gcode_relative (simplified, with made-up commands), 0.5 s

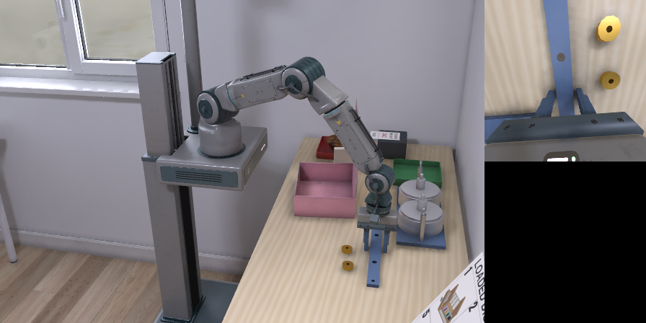R 598 -228 13, 0 -1 -100, -100 -2 0, 43. Base. Camera 634 -1629 958, -27 86 -43, 96 27 -5

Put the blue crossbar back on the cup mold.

G91 G1 X1.9 Y3.1 Z24.8 A0.0 B0.0 C0.0 S21.5
